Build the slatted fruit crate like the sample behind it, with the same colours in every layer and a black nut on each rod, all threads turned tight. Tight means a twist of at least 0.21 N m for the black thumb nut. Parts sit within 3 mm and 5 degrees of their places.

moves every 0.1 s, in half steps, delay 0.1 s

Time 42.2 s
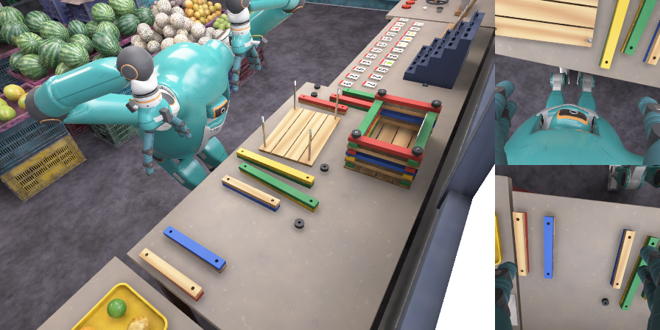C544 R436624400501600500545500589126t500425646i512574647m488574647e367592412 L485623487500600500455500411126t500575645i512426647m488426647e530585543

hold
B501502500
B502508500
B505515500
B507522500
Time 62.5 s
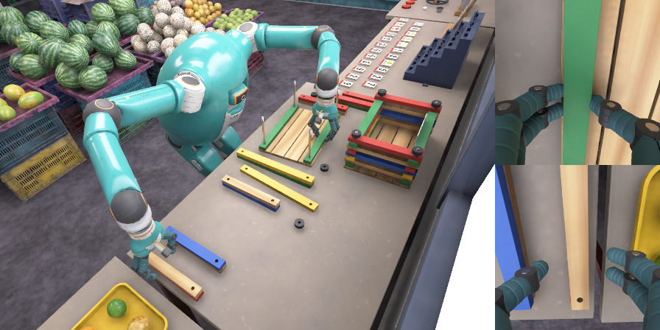C544 R425679352500600500443500418061t500460645i512539647m488538647e393608418 L552688480500600500414500550022t500520645i512480646m488480646e561628555

hold
R502504499t500504500i500496500m500496500 Lt500487495i500511496m500511496
R503524498t500512500i500488500m500488500 L500504500t500495499i500504499m500504499
R506544495t500512500i500488500m500488500 Lt500501500i500499500m500499500
R506542495t500512500i500488500m500488500 L500502500t500502500i500498500m500498500
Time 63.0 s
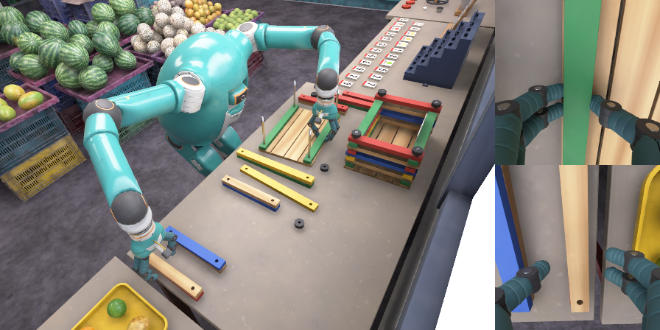C544 R425682352500600500443500418054t500464646i512535647m488535647e394608417 L552688480500600500414500550023t500520645i512480646m488480646e561628555

R503528498t500512500i500488500m500488500 L500496500t500503500i500497500m500497500
R500512500t500504499i500497499m500497499 L501476502t500504500i500496500m500496500
Rt500513496i500490497m500490497 L501448504499498498500t500513500i500489500m500489500
Rt500503500i500498500m500498500 L501424522500490500500t500517500i500484500m500484500
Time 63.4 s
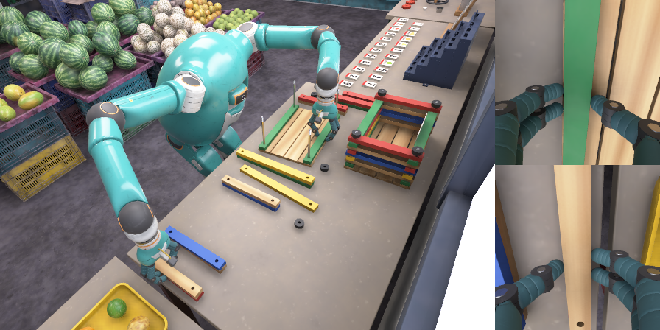C544 R426688351500600500443500418027t500478646i512522647m488522647e396609416 L552686480500600500414500550029t500523645i512477647m488477647e561627555

Rt500511497i500491498m500491498 L502412539500478500500i500487500m500487500
Rt500520492i500483495m500484495 L503408550500472500500
Rt500526487i500478492m500479492 L504410558500468500500
Rt500524489i500480493m500481493 L503412560501466502500
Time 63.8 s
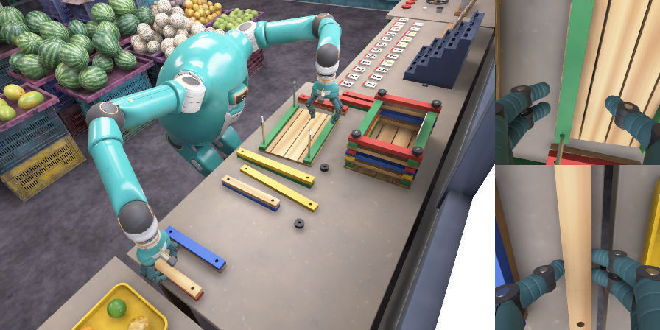C544 R426688351500600500443500418023t500480645i512520646m488520646e396609416 L553668488501600499408501538060t500539645i512462647m488462647e563617562

Rt500523490i500481493 L503418563501464502500
Rt500522490i500482493 L503438573501460502500e501458567
R500496500t500521491m500482494 L503458583501454502500
R500480500t500520491i500483494m500483494 L504474588501452502500
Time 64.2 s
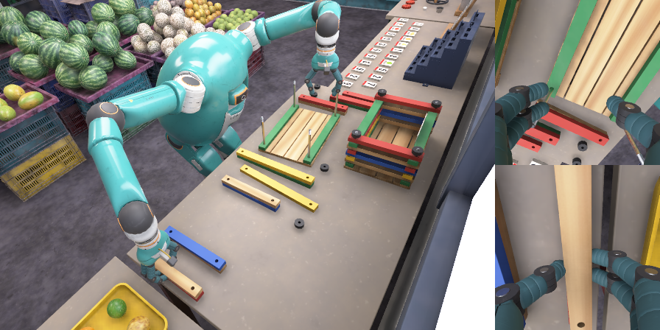C544 R426688351500600500443500418022t500481645i512520646m488520646e396609416 L553651502501600500401501511061t500540645i512461647m488461647e563607575

R505460504 L504482588500452500500
R525448523t500520492 L504486588500452500500
R547446547 L505488589501452502500
R562458564e479494516 L505488589501450502500
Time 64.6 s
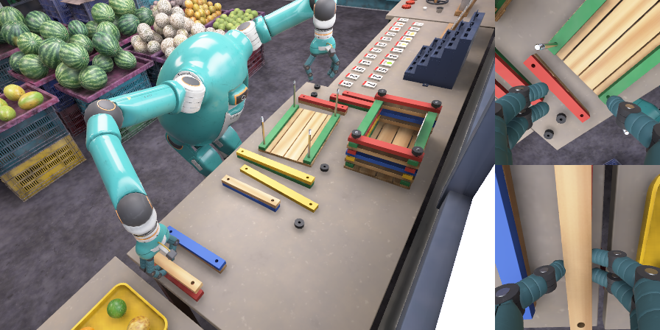C544 R429681353500600500443500418022t500481645i512520646m488520646e394608418 L554646522501600499403501474061t500540645i512461647m488461647e563604594

R568470572500498500500 L505486589501450502500
R570476575 L504486588501452502500e470492586
R570478578t500519492i500484494m500484494 L504488588501454502500e466496584
R570476578500498500500 L504488580500456500500e464498575
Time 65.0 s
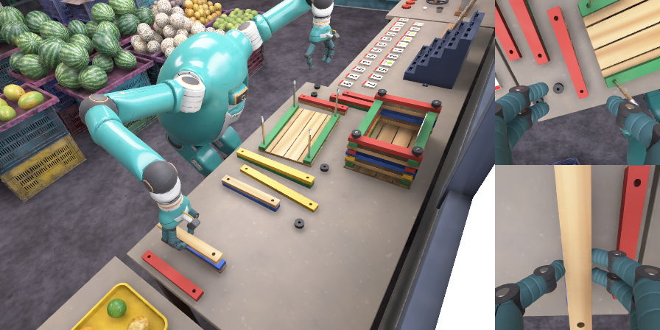C544 R443673369500600500444500417022t500481645i512520646m488520646e390606421 L555643541500600500420500441061t500540645i512461647m488461647e558603614

R570476578 L505490569502462499500
R567478577502498499500 L502492549501472502500
R567478577 L500496530501482502500
R567476580 L501498514
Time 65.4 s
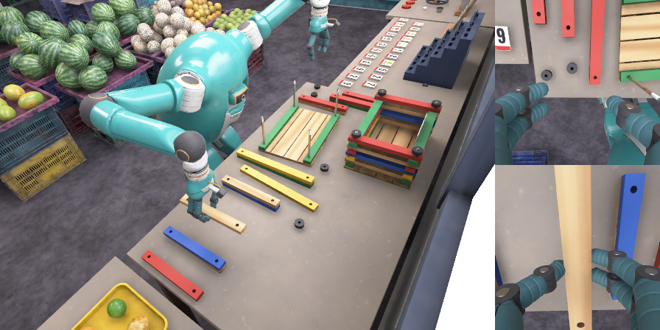C544 R459667388500600499445499416022t500480645i512520646m488520646e393605419 L556641557500600499441499419061t500540645i512461647m488461647e550604629

R567476580502498499500
R564478580 L502500499500500500500
R564478580
R563476582502498499500 L500500500
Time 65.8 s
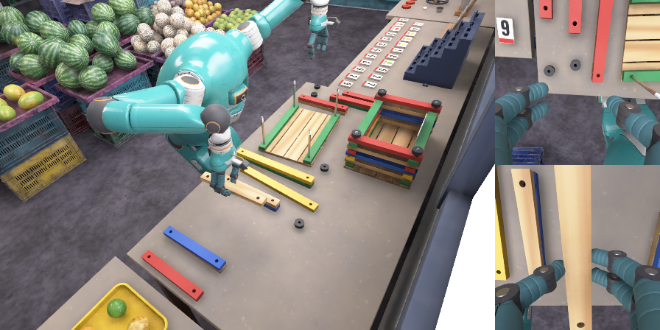C544 R472663404500600499446499416022t500480645i512520646m488520646e398606416 L556641558500600500443500418061t500540645i512461647m488461647e550604630

R563476582
R562476584500498500500
R562478584
R559476583e596512477
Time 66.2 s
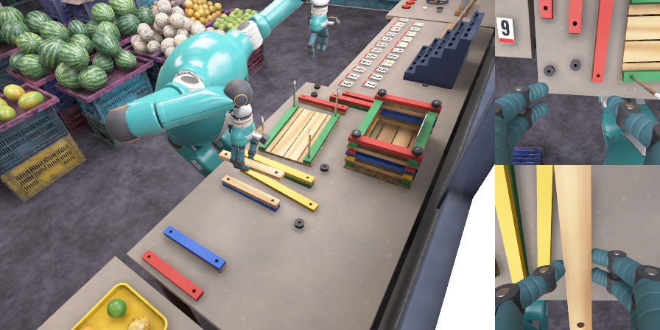C544 R486658422500600499447499415022t500480645i512520646m488520646e413610408 L556641558500600500443500418061t500540645i512461647m488461647e550604630

R557476585502498499500e601502488
R559476586 L500500500
R557478585
R552480578501498502500
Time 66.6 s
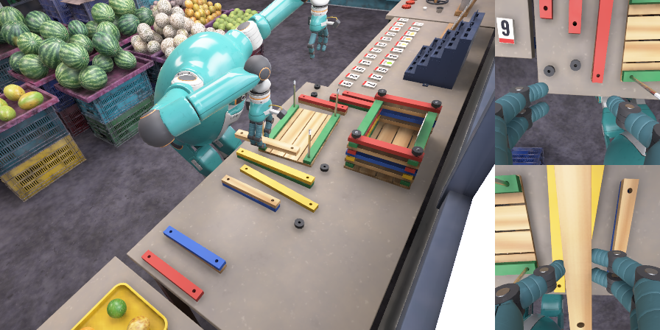C544 R498652441500600499448500414022t500480645i512520646m488520646e436611405 L556641558500600500443500418061t500540645i512461647m488461647e550604630

R544482567
R531488550
R519494531
R508498514
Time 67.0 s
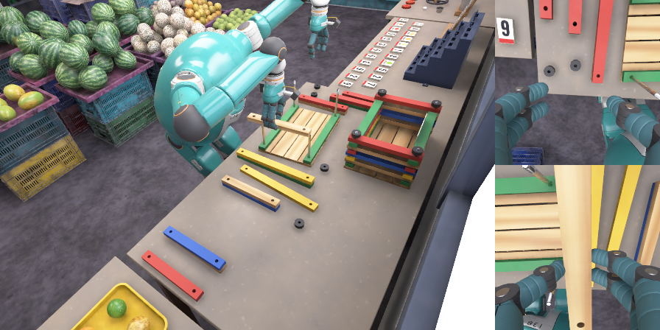C544 R508649455499600500449499414022t500480645i512520646m488520646e455611407 L556641558500600500443500418061t500540645i512461647m488461647e550604630

hold
R500500500
hold
hold
R509502511502500499500
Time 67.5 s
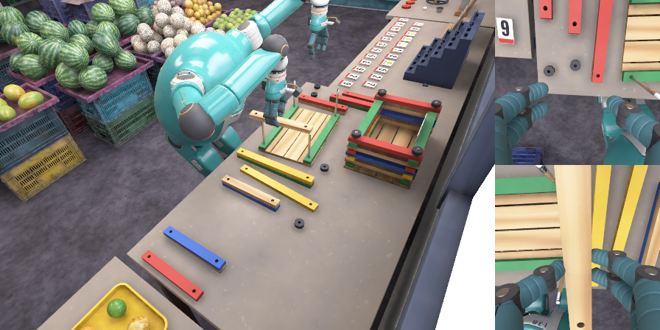C544 R509648457499600500449500414022t500480645i512520646m488520646e457611408 L556641558500600500443500418061t500540645i512461647m488461647e550604630

R517504525
R520506530502500499500e529496511
R519508528
R513510520
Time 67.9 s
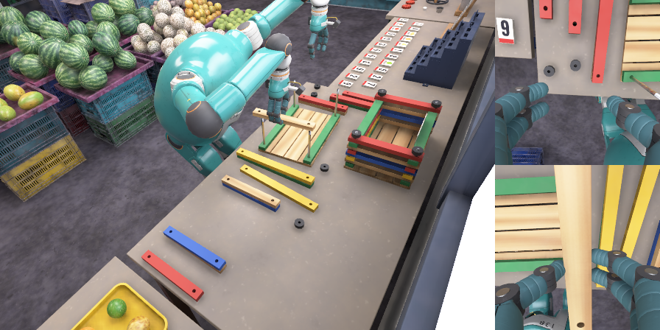C544 R513649462500600501449501414022t500480645i512520646m488520646e462611410 L556641558500600500443500418061t500540645i512461647m488461647e550604630

R506512511
R502512503
R500514500
R500516500
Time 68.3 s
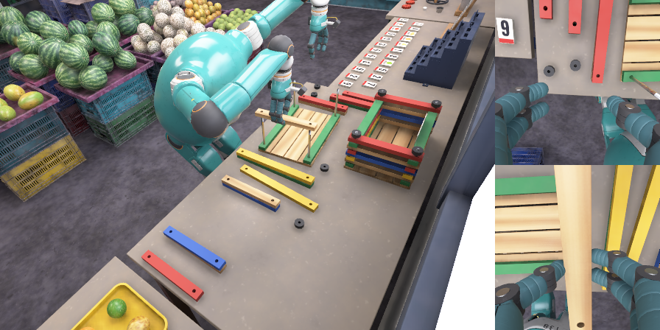C544 R514652464500600501449501414022t500480645i512520646m488520646e465611411 L556641558500600500443500418061t500540645i512461647m488461647e550604630

R500518500
R499522498
R499524498
R500522500
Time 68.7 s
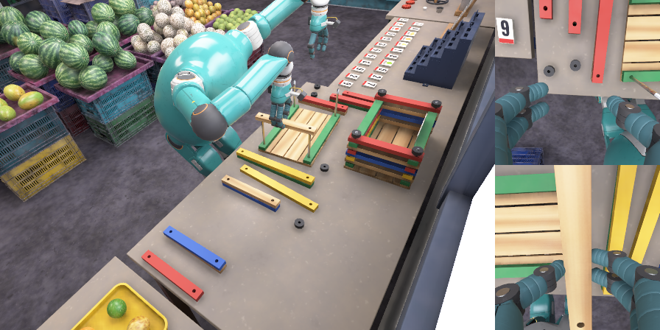C544 R514657464500600501449501414022t500480645i512520646m488520646e464614410 L556641558500600500443500418061t500540645i512461647m488461647e550604630

R500520500
R498512501
hold
R500500500
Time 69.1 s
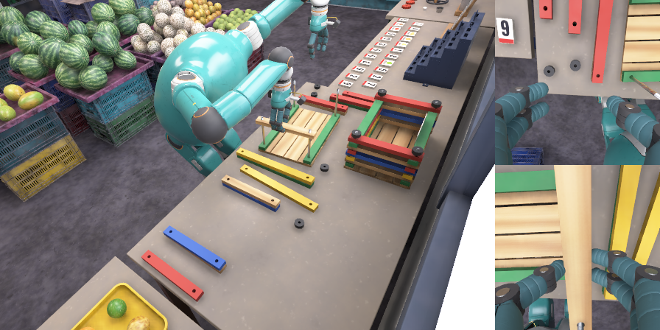C544 R514660464500600501449501414022t500480645i512520646m488520646e464615409 L556641558500600500443500418061t500540645i512461647m488461647e550604630

hold
R502504499
R502522499498500501500
R501542502494500502500
R501564502
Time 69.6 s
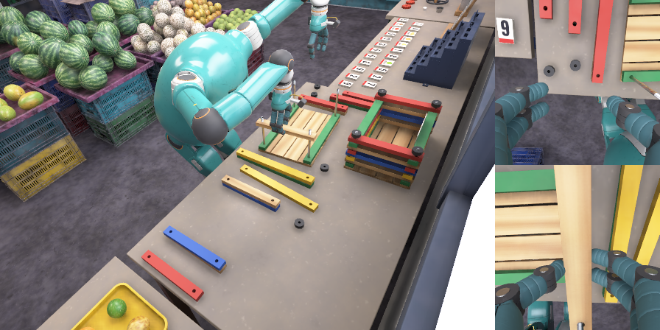C544 R514663464500600500449500414022t500480645i512520646m488520646e465616409 L556641558500600500443500418061t500540645i512461647m488461647e550604630

R500576500e504530495
R497576500e499532496
R498566501e498528494
R500550500
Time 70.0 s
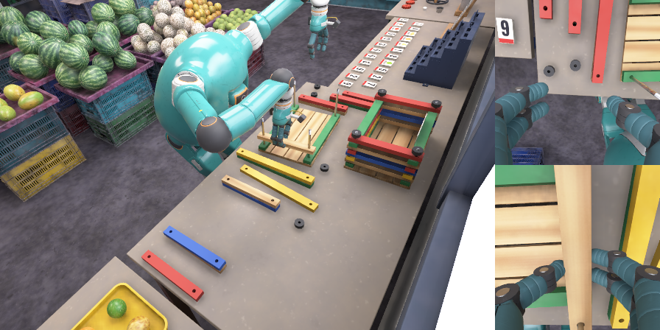C544 R514679464499600498449498414022t500480645i512520646m488520646e466623409 L556641558500600500443500418061t500540645i512461647m488461647e550604630

R500530500
R500514500
hold
hold
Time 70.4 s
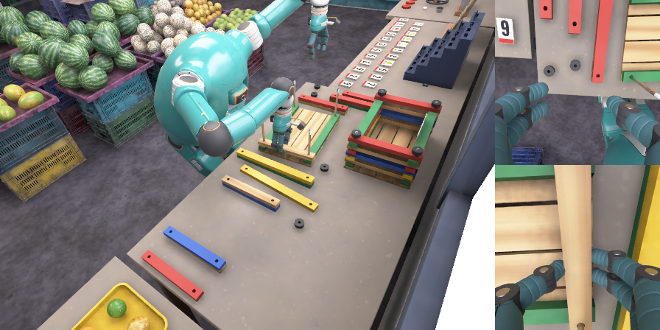C544 R514685464499600498449498414022t500480645i512520646m488520646e466626408 L556641558500600500443500418061t500540645i512461647m488461647e550604630

Rt500510497i500492498m500492498
R500498500t500501500i500499500m500499500
Rt500499500i500501500m500501500
R500494500t500498500i500503500m500503500
R500472500t500497500i500504500m500504500
R496450495t500492500i500508500m500508500
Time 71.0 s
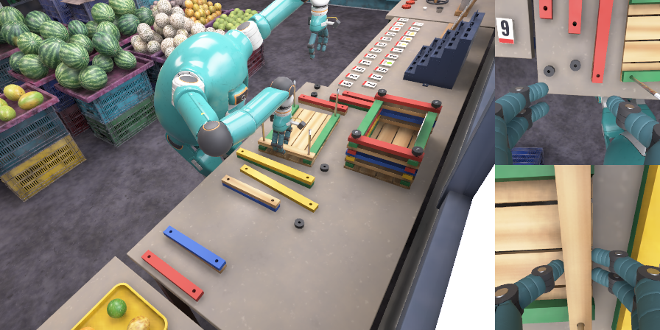C544 R514683464499600498449498414027t500478645i512522647m488522647e466626408 L556641558500600500443500418061t500540645i512461647m488461647e550604630

R481448475t500484500i500515500m500515500
R462458451501502502500t500485500i500514500m500514500
R446480430503504500500
R438504419
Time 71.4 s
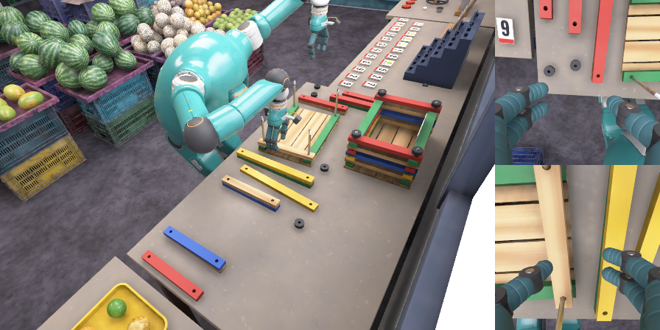C544 R508673457499600499448499415056t500463646i512536647m488536647e458621406 L556641558500600500443500418061t500540645i512461647m488461647e550604630

R435514416500504500500t500498500
R435514416500504500500
R435514416500504500500
R435516416500504500500
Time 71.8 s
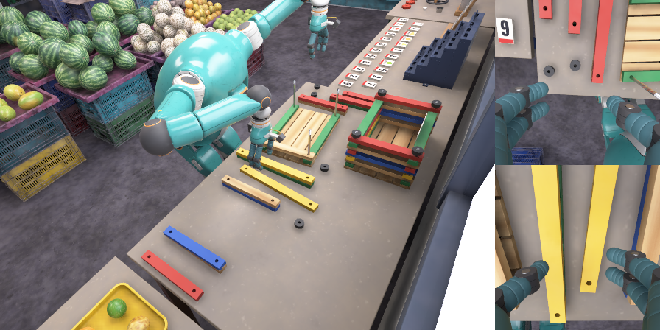C544 R494676438500600500445500416061t500460645i512538647m488538647e432617403 L556641558500600500443500418061t500540645i512461647m488461647e550604630

R440514422500504500500
R449512433500504500500
R463508452
R477506470
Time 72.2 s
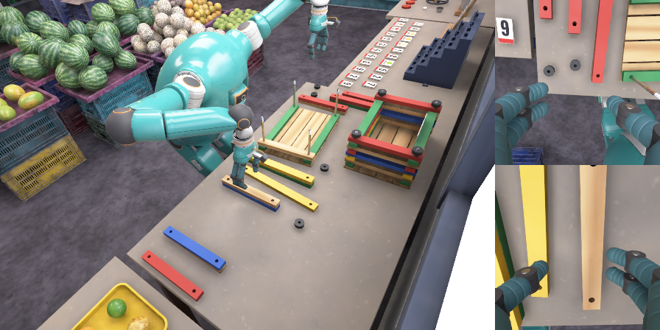C544 R482679423500600500443500418061t500460645i512539647m488538647e411610409 L556641558500600500443500418061t500540645i512461647m488461647e550604630

R489502486
R496500495
hold
hold
R503524500500502500500t500508500i500492500m500492500
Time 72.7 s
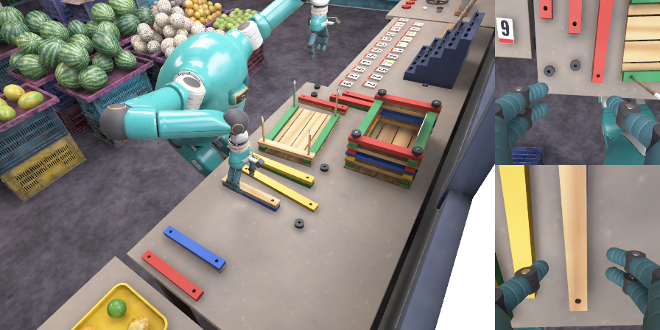C544 R480680420500600500443500418061t500460645i512539647m488538647e407609411 L556641558500600500443500418061t500540645i512461647m488461647e550604630

R507544500t500512500i500488500m500488500
R504542499t500512500i500488500m500488500
R504526499t500512500i500488500m500488500
R500512500t500512500i500488500m500488500
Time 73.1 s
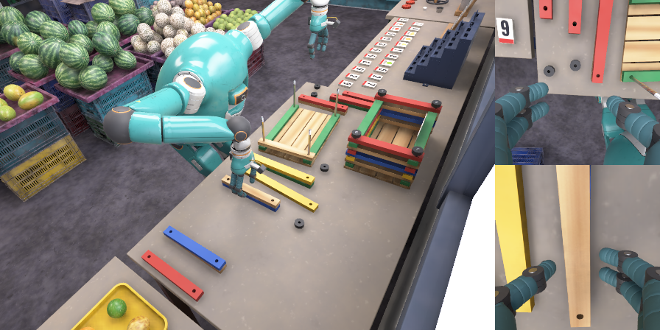C544 R481686419500600500442500418042t500470646i512529647m488529647e409610409 L556641558500600500443500418061t500540645i512461647m488461647e550604630

R500504500t500507498i500494499m500494499
Rt500503500i500497500m500497500
Rt500507498i500494498m500495498
Rt500516494i500488496m500488496
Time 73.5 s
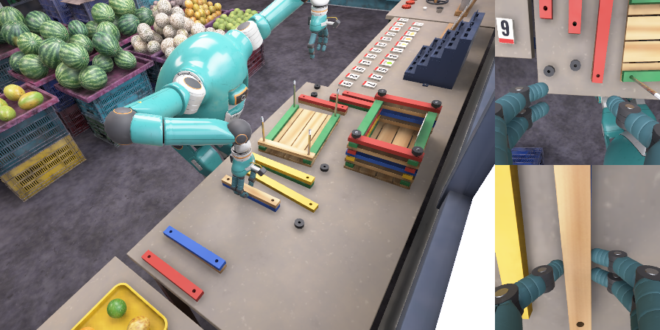C544 R481688419500600500442500418026t500478645i512521647m488521647e409611409 L556641558500600500443500418061t500540645i512461647m488461647e550604630

Rt500524489i500481493m500482493
Rt500522490i500482493
Rt500520491i500483494m500483494
Rt500520492
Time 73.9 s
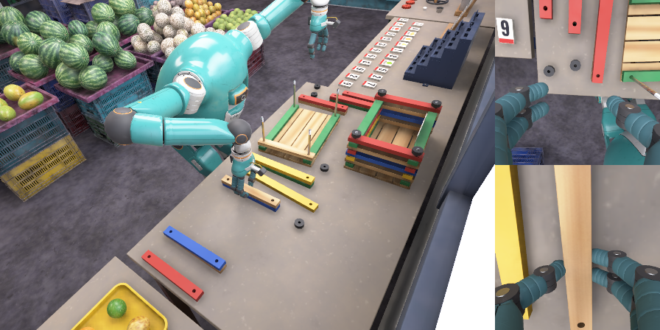C544 R481688419500600500442500418022t500481645i512520646m488520646e409611409 L556641558500600500443500418061t500540645i512461647m488461647e550604630

R500496500
R500480500
R504458505
R516438521t500519492
R529428541m500484494
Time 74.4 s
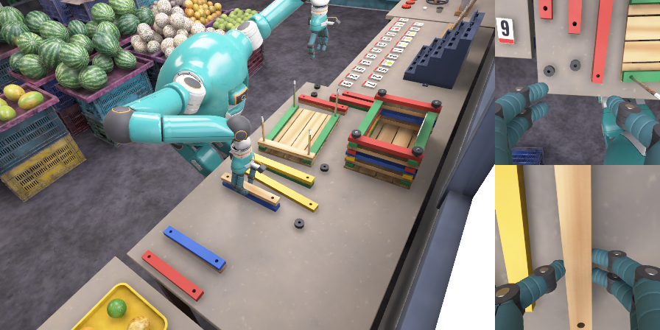C544 R481683420500600500442500418022t500481645i512520646m488520646e409610410 L556641558500600500443500418061t500540645i512461647m488461647e550604630

R539430558
R547438567500498500500i500484494e571516478
R550442572e585510480
R549442573
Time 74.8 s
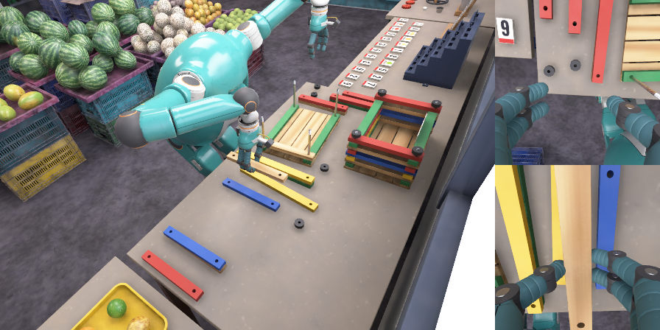C544 R489669431500600500443500418022t500481645i512520646m488520646e419612406 L556641558500600500443500418061t500540645i512461647m488461647e550604630

R548442572
R549444571500498500500
R552448574
R552454578500498500500e609488520
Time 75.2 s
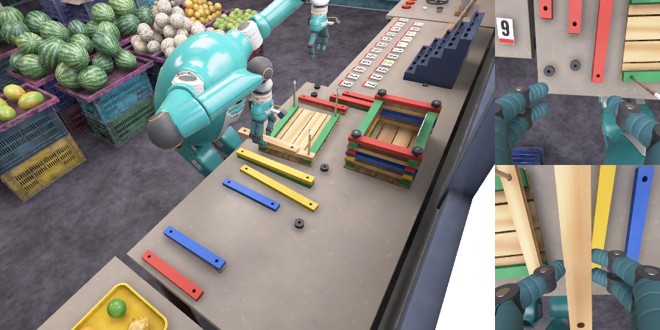C544 R500656447500600500444500417022t500481645i512520646m488520646e441613404 L556641558500600500443500418061t500540645i512461647m488461647e550604630

R555472581500498500500e606484530
R556490586e605488538
R557498587502498499500e600492544
R559500586502496499500e596494553
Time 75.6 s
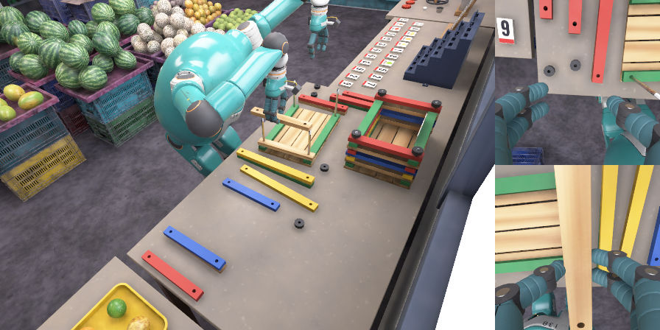C544 R511649465500600499445499417022t500481645i512520646m488520646e465610411 L556641558500600500443500418061t500540645i512461647m488461647e550604630

R559500586e589494557
R557500587500498500500e586492565
R557500587
R559500586502498499500
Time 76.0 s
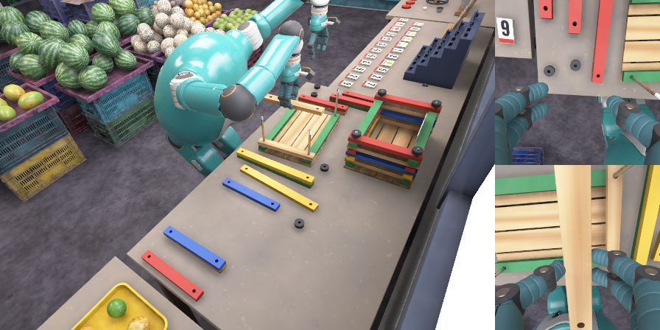C544 R524649485499600500446499416022t500481645i512520646m488520646e485609424 L556641558500600500443500418061t500540645i512461647m488461647e550604630

R559500586
R557500585500498497500
R552500578
R544500567500498500500
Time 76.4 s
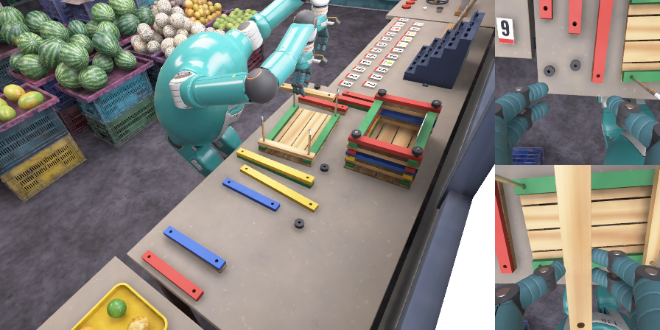C544 R537649504499600500447500415022t500481645i512520646m488520646e500608441 L556641558500600500443500418061t500540645i512461647m488461647e550604630

R532500548500498500500
R520500530
R508500514
hold
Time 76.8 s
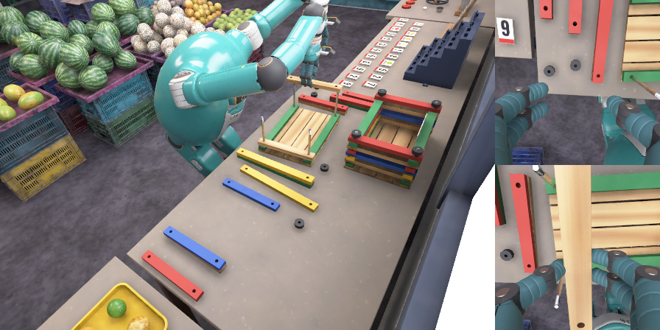C544 R544649515499600499448499414022t500481645i512520646m488520646e506607453 L556641558500600500443500418061t500540645i512461647m488461647e550604630

hold
R500498500502500499500
hold
hold
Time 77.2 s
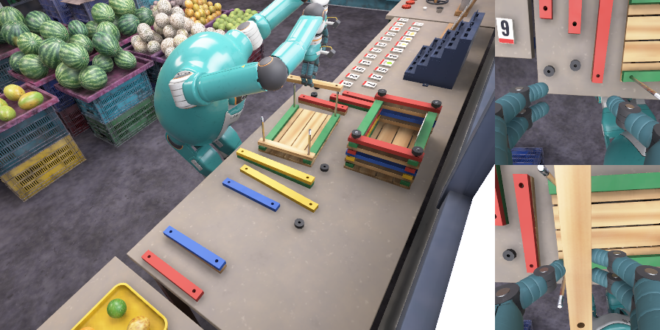C544 R545649516500600500448500414022t500481645i512520646m488520646e506607454 L556641558500600500443500418061t500540645i512461647m488461647e550604630

hold
R506502511
R513504523502498499500
R515504529
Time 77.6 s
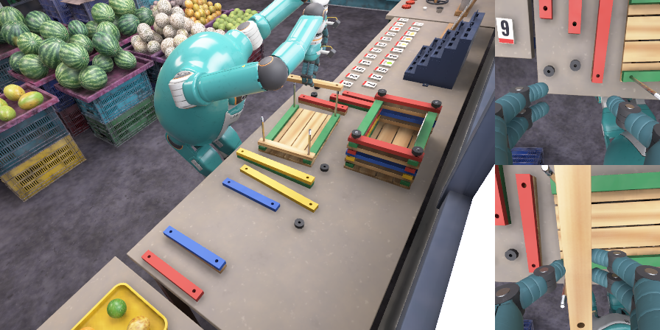C544 R545649517500600501449500414022t500481645i512520646m488520646e507607454 L556641558500600500443500418061t500540645i512461647m488461647e550604630

R515506526502500499500
R512508519502500499500
R506510511
R502510503
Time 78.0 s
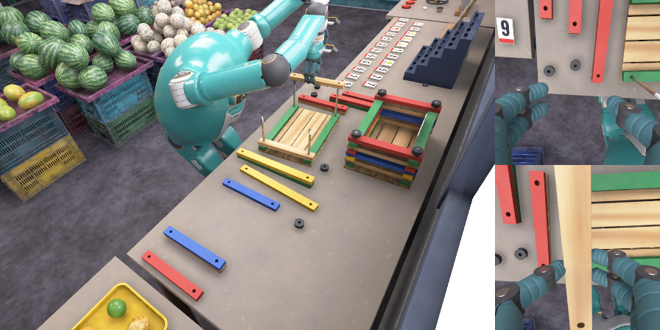C544 R548651522501600502449502414022t500481645i512520646m488520646e509608459 L556641558500600500443500418061t500540645i512461647m488461647e550604630

R500512500
R500514500
R500516500
R499522498
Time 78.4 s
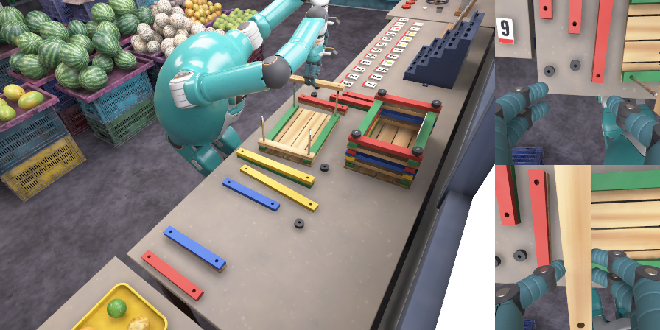C544 R548654522501600502449502414022t500481645i512520646m488520646e509610459 L556641558500600500443500418061t500540645i512461647m488461647e550604630

R499526498
R500524500
R500520500
hold
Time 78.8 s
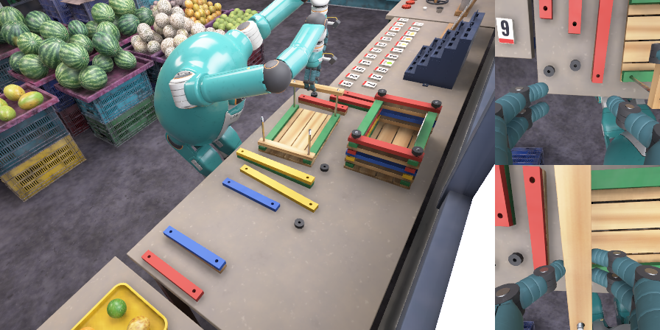C544 R548659522501600502449502414022t500481645i512520646m488520646e510612458 L556641558500600500443500418061t500540645i512461647m488461647e550604630

R500504500
hold
hold
R498520501498500501500
R500544503495500504500
